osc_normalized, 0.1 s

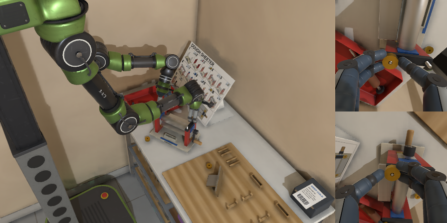R 607 -154 150, 0 0 -100, -81 -58 0, 19, tips 0 -19 144, 12 16 146, -12 18 146. L 531 5 150, 0 0 -100, -89 -45 0, 19, tips 0 19 145, 12 -16 146, -12 -18 146. Base. Camera -94 -996 1223, 39 61 -69, 84 -55 0

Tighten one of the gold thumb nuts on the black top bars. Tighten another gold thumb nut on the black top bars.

[-0.004, 0.003, 0.000, -0.003, -0.001, 0.318, 0.60, 0.000, -0.011, 0.001, 0.000, 0.013, 0.001, 0.000, 0.014, 0.001, 0.003, -0.002, 0.001, -0.002, -0.002, 0.318, 0.60, 0.000, 0.014, 0.001, 0.000, -0.013, 0.001, 0.000, -0.014, 0.001, 0.000, 0.000, 0.000]
